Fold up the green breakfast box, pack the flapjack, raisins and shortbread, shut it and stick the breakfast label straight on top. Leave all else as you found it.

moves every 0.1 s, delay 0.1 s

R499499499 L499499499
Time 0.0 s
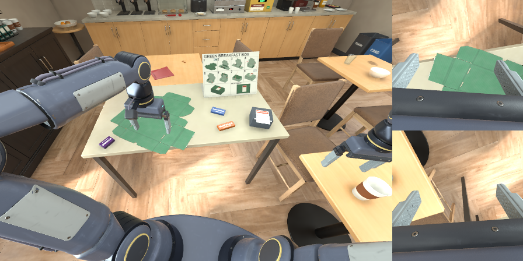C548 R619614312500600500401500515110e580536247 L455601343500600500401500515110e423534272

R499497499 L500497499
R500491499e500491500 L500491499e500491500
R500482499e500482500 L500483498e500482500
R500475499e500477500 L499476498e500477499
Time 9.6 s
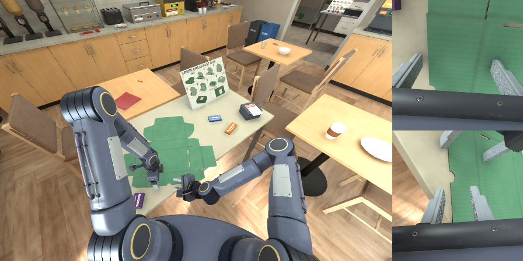C548 R469686327433562541491439578036e574615327 L444693336500600499488501599100e431558322

L500511499
L500511498
hold
hold
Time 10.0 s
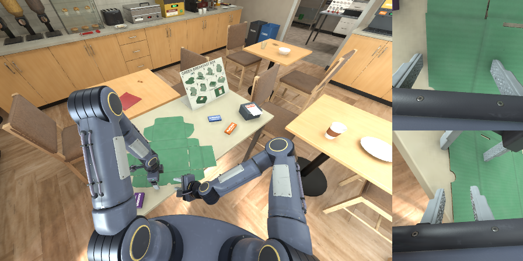C548 R469686327433562541491439578036e574615328 L444693337500600502488498599099e434558324

hold
hold
hold
R499499501
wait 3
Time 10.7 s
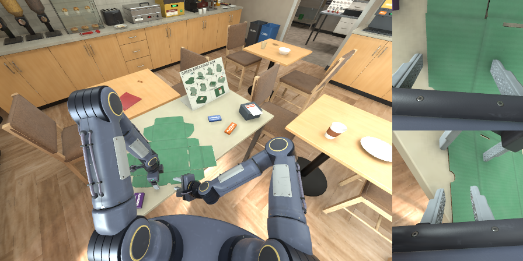C548 R469686327433562541491439578036e573615328 L444693337500600502488498599099e434558324

L501510498496500500497
R499500501
R499501501 L501510499
R500501501
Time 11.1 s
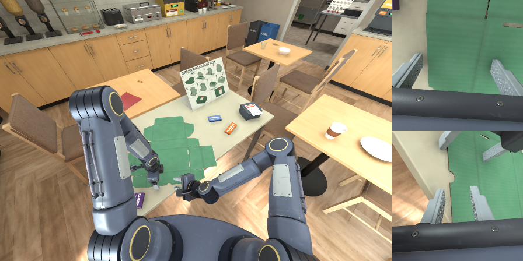C548 R468686328433562541491439578036e573615328 L444693337499600502488498599099e435558324

R500501501 L500510500
L500510499496500499497
R500501501
L500510499496501499497
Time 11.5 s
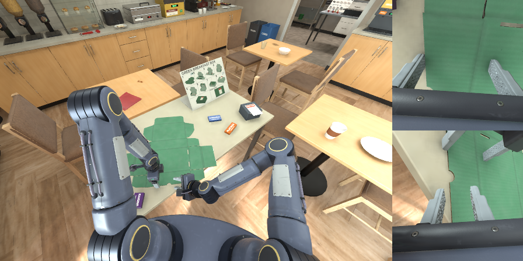C548 R468686328433562541491439578036e573615328 L443693338500600502488498599093e434558324

R500501501
R499501501
R499501501 L500510499496501500497
R500501501
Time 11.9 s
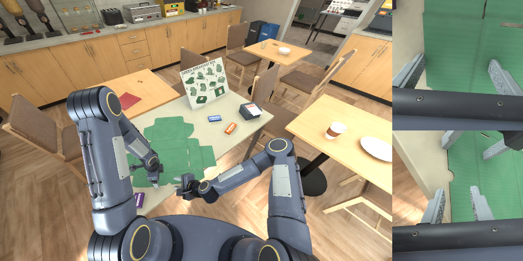C548 R468687329433562541491439578036e574615328 L443693338500600502488498599092e434558324

R500501501
R500501501
R499501501
hold
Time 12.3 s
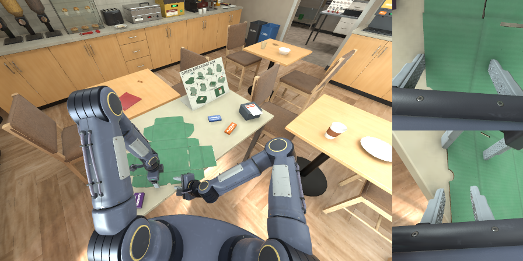C548 R468687329433562541491439578036e574616328 L443693338500600502488498599092e434558324

hold
R500500500
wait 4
R500501500
hold
hold
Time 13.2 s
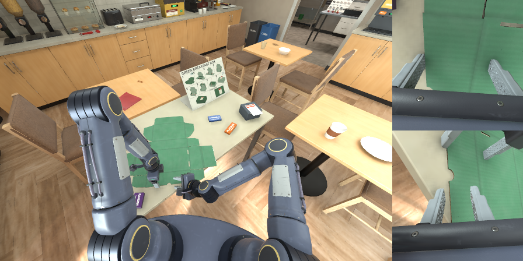C548 R468687329433562541491439578036e574616328 L443693338500600502488498599092e434558324

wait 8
L500509500494500499500
L500508500492500499500
L500507500490500499500
L500506500489501499500
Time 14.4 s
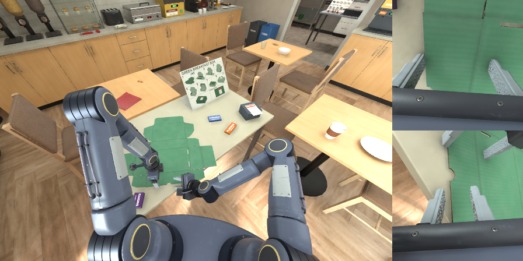C548 R468687329433562541491439578036e574616328 L443693338500600500488500599092e431559323

R499500501 L500505500487501498500
L500504500485501498497
R500500502 L500504500484500497500
R500500504 L501504500485500497497
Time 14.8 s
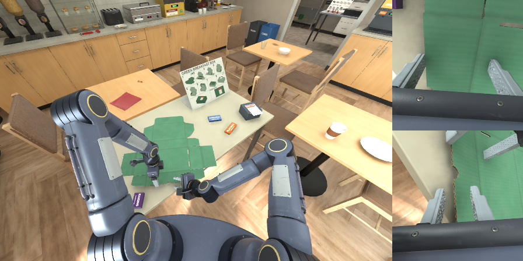C548 R468687329433562541491439578036e574616328 L443691338501599487488513598092e423561323

R499500507 L501506500489500498497
R499500508 L501508499494500499497
R499500509
R499500509
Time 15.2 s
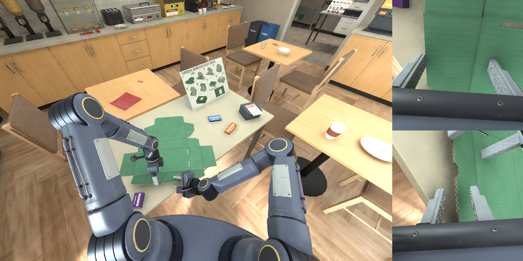C548 R468688332433562541491439578036e574615328 L444690339503597477488523597091e420564323

R499499508
R499499505
R499500502
hold
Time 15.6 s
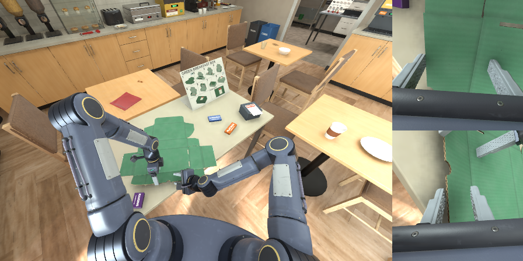C548 R468687335433562541491439578036e573614328 L443690339503597477488523597091e420564323

R500500500
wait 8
L501508498496500499512
R500499501
R500498501 L501508497
R500497501 L501508496
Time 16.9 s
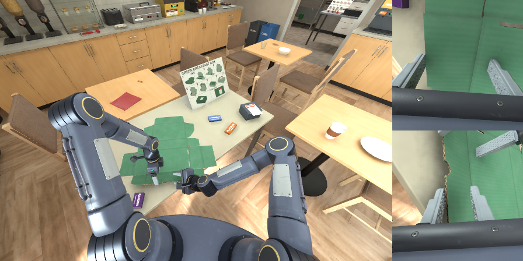C548 R468687335433562541491439578036e573614328 L444690338503597477488523597091e420564323

R499494502 L501508496
R499491505
R499488508501500500500 L500508497
R498488512
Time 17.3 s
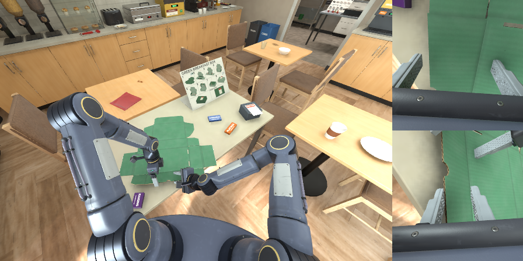C548 R468686336433562540490439579037e573611328 L444690338503597477488523597101e420563323

R497492516 L500508496
R497497518
R498502520
R498504518
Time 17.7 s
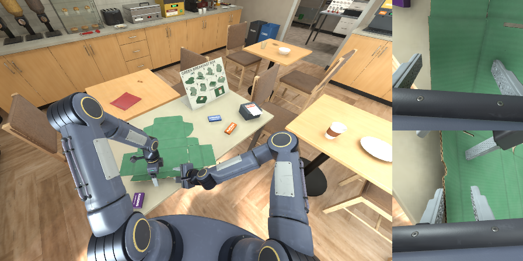C548 R467683340433562540490439578037e572606328 L444690338503597478487522597101e419563323

R499503511
hold
R500500502
hold
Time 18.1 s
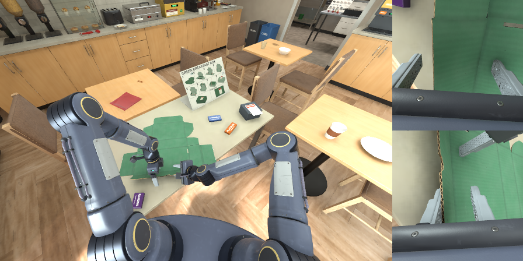C548 R466684345433562540490439578037e572607328 L444690338503597478487522597101e419563323

R500500502500500500463
R500500501
R500500500
R500501499
R500502497
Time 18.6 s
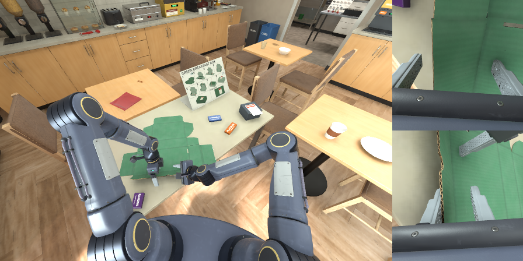C548 R467684345433562540490439578037e572607328 L444690338503597478487522597101e419563323

R500503497
R500503497
R500502497
R500503496
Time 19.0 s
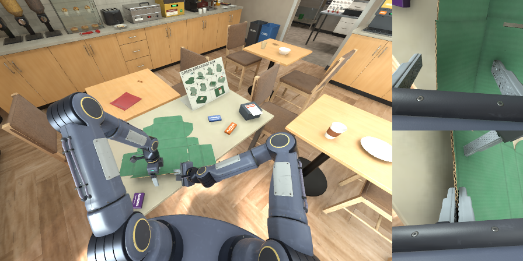C548 R467686343433562540489439578003e572608328 L444690338503597478487522597102e419563323

hold
hold
R500502497498501500500
hold
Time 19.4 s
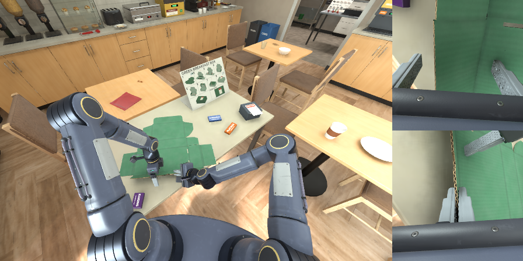C548 R467686342433561541490437577003e573610328 L444690338503597478487522597101e419563323

hold
R499500500497500499500 L498499498497501499463
R499498502496499499500 L495490501499500498500
R499497504488499498500 L492477506502499498500
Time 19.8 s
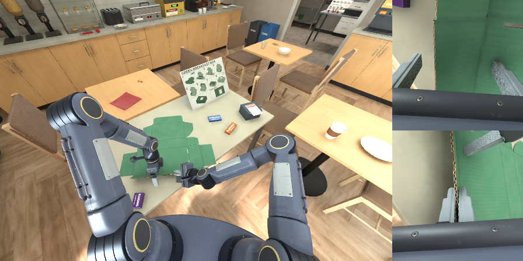C548 R467686342433562541490437577003e572610328 L443690338503597478488522597102e419563322

R499496505480499496500 L490468509505499498500
R499497505475500496500 L488467507507499497500
R499497506474501496500 L483471504507498497500
R499497508474501496500e418436479 L474476498508498495500
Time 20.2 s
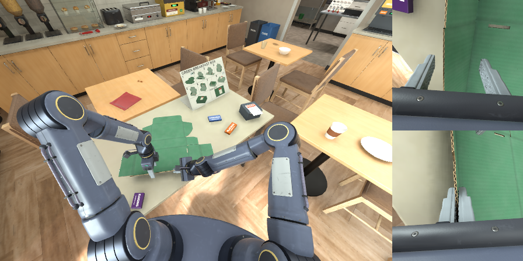C548 R466684345435572524487458590003e563591326 L439679341507599485487516598064e415555312

R499497509476501496500e423461479 L465482489508499493500
R500498507480501496500e446484486 L462489480508499493500
R501499503485500497500e468497493 L464495472508500494500
R502501500492500498500 L473505472506500496500
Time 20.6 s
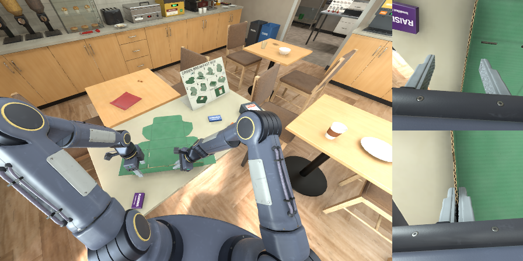C548 R466683349438579498486491599003e536573319 L426671337516599496486506599064e408549295

L480514476504500497500
L488524486
L494531495
L499530500
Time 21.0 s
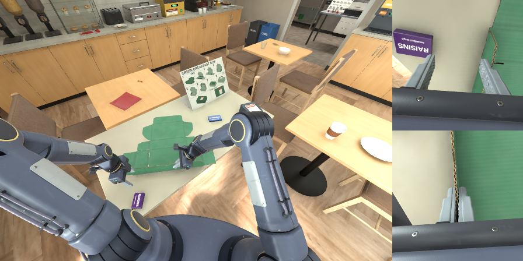C548 R466683349439579493486498599003e532573319 L417676328521598503486500599064e401550289

L500526500
L499514508
L498504519
L501499525
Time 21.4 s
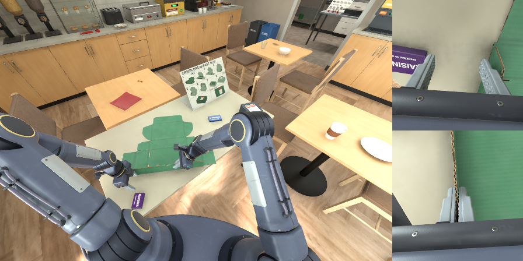C548 R466683349439579493486498599003e533573319 L416687329521598502486500599064e397558296

L507498525
L513498524
L517498520
L521499516
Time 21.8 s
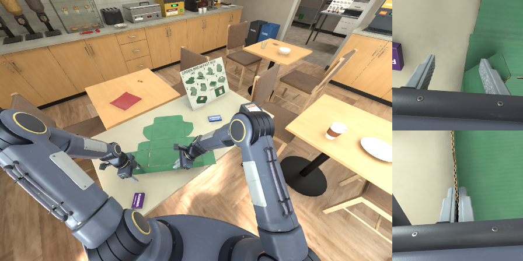C548 R466683349439579494487498599003e533573319 L418687340520598502486501599064e399560302

L524499513
L526499507
L527499501
L528499496
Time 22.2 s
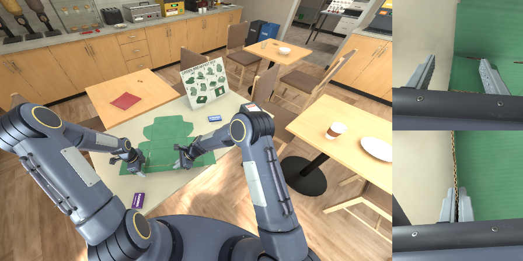C548 R466683349439579494487497599003e533573318 L427687346520598502486500599064e404560308

L526500491
L523500485
L520500481
L513499486
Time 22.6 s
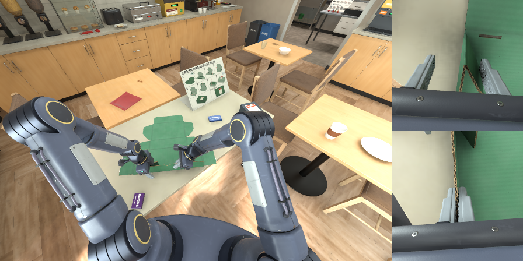C548 R466683349439579494486497599003e533573318 L438687343520598503486500599065e409559311

L506499493
hold
hold
L500485501500500499485
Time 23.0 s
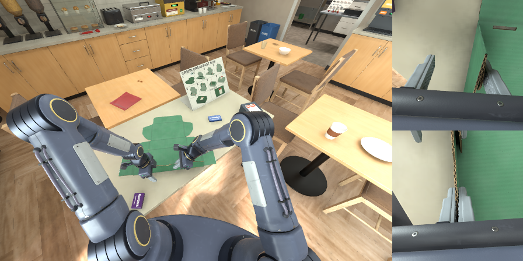C548 R466683349439579493486498599003e532573319 L441687339520598503486500599065e412557311

L498471504
L495463508499497499500
L492464513496491498500
L487475519493482495500
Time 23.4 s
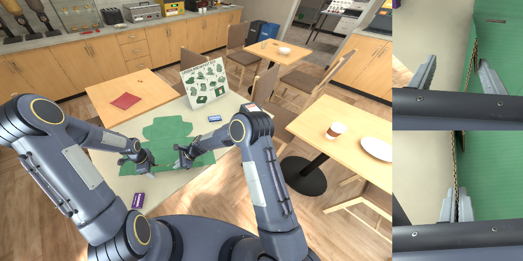C548 R466683349439579493486498599003e532573319 L440677341521598503484501599053e411552304

L483490522490474493500
L480497525489471492500
L480498525488470493500
R501499499 L481496525488470493500
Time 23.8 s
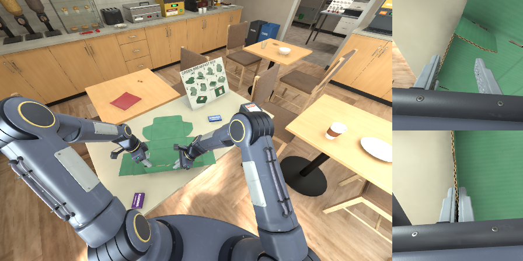C548 R466683349439579493486498599003e532573319 L433671351530596499454516587050e407553303

R502498499499500500500 L482494525489470494500
R502496499499500502500 L482491526489470495500
R502494499499500503500 L483489526488470496500
R502493499499501504500 L485487527489470496500
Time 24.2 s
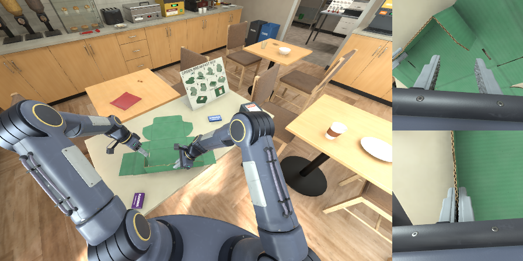C548 R466683349439579493486498599003e533573319 L425668362539592498423534554050e405559307

R502493499499501505500 L485485527489470497500
R503492499499500506500 L485484528489469497500
R503492499499500506500 L485486527490471497500
R503492499499500506500 L482497525493479493500
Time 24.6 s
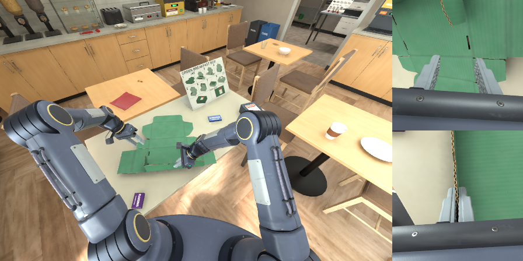C548 R467680349434575492486498599003e538573319 L418663374544590501411544510050e406562312

R503493499499500505500 L479510522496487489500
R502494500499500504500 L477523519499494486500
R502494499499500504500 L477528517502498485500
R502496499499500504500 L484529511502499488500
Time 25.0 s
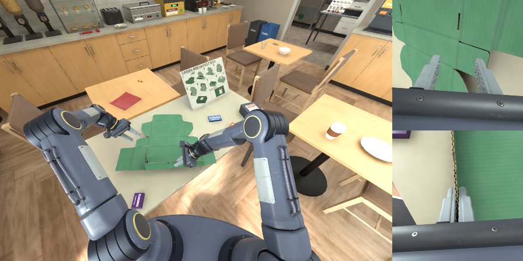C548 R468677349430571492486497599003e543573320 L409666384556583505418556487050e400576318

R502497499 L493528506502500491500
R501498499499500502500 L504523503501500495500
L512518501501500497500
L517509501
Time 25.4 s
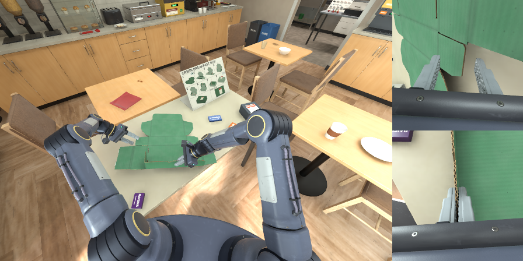C548 R469676349428568492486498599003e545573320 L405678387568573506428568487050e395594322

L518501501500500501500
L515486502500500505500
L513475501499500508500
R500501498499500500500 L514473501498500513500
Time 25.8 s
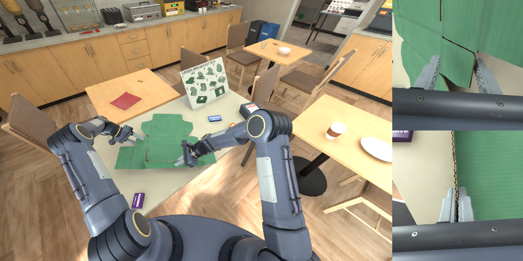C549 R468676349428568492486498599003e545574320 L412679388566574507426567488050e397591323

R499503498500500498500 L518481501498500517500
R497507498500500495500 L521492502498501520500
R497509498500500494500 L522502501498501521500
R497510498501500494500 L525509502499500521500
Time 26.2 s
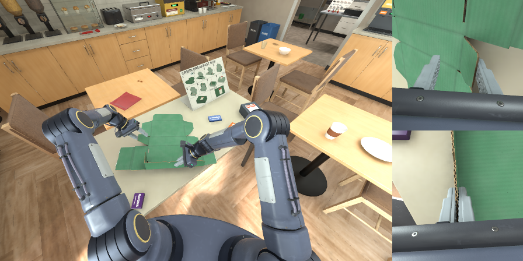C548 R468678349430571492487498599003e542573320 L418671390548588504413548486050e407576324

R497509498501499494500 L527513502499500522500
R497508498501499494500 L530518502499501520500
R498507499500500494500 L529522502499500517500
R499505499 L527524502498500515500
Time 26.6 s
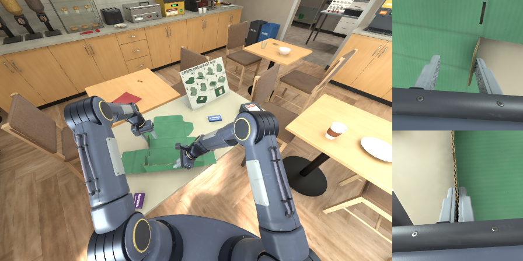C548 R466682349437578493486498599003e534573319 L429677391519598502403519486050e424570328

L524522501498500513500
L519520501499500508500
L513517500500500504500
L507513500
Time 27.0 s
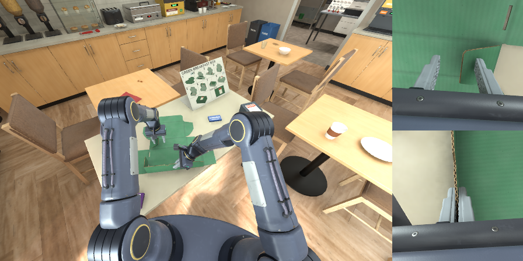C549 R466683349439579493487498599003e532573318 L439687392501600500401501486050e439574335

L505508500499500500500
L497495500495500499500
L488484498491500498500
L476481498487500498500
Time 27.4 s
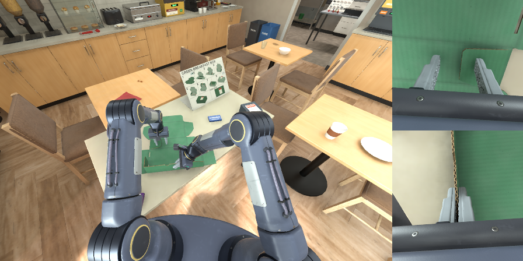C548 R466683349439579493487498599003e532573318 L440690392500600497401500486050e441577337

L467487497485500498500
L461497497485500498500
R501500499500499499500 L461505496486500498500
L474506496491500499500
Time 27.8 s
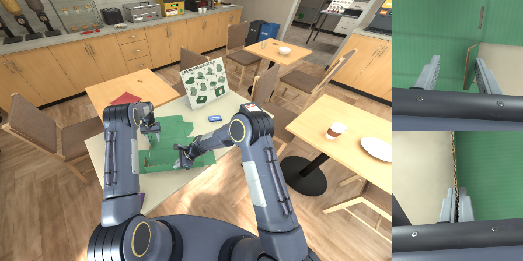C548 R466683349439579493487498599003e532573318 L428684392503597477401500486050e434585339

hold
R501499498
hold
hold
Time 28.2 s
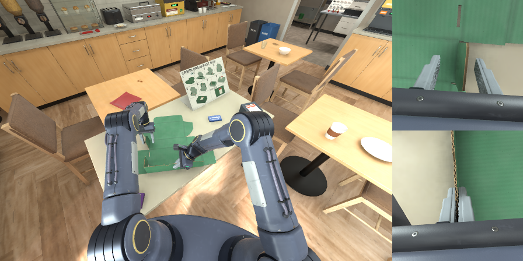C549 R466683349439579493486498599003e532573318 L421686391504595469401500486050e431593341

hold
R501500497
hold
hold
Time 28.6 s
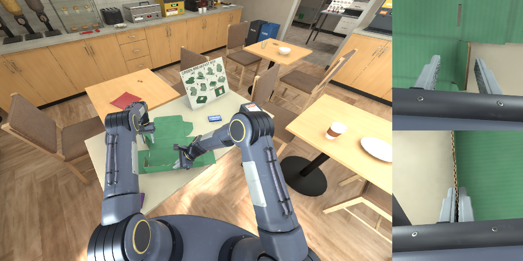C549 R466683348439579494486497599003e532573318 L421686391504595469401500486050e431593341

R501500498
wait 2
L500499499500500500460
L500499499500500500460
L501499499500500500460
hold
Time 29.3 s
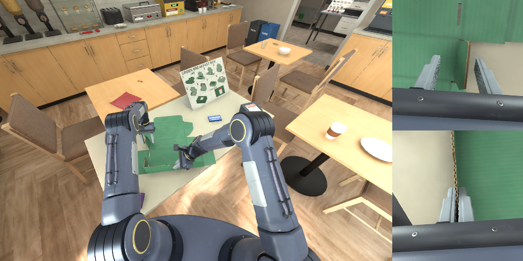C549 R466683348439579494486497599003e532573318 L421686391504595469401500486050e431593341

L501499499500500500460
L501499498500500500470
hold
hold
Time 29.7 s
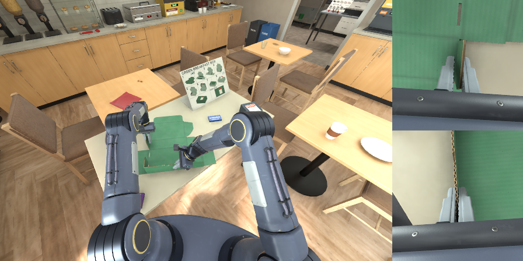C549 R466683348439579494486497599003e532573318 L421686391504595469401500486009e431593341

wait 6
L501498499
hold
hold
L501498499501500500506
L501497498503500500500
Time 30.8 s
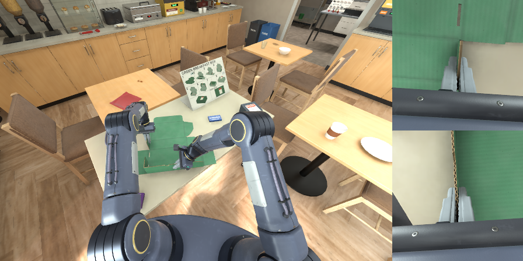C549 R466683348439579494486497599003e532573318 L421686391504595469401500486003e431593341

L501496497507500501500
L502494496511500502500
L502493493514500502500
L502493491517500502500
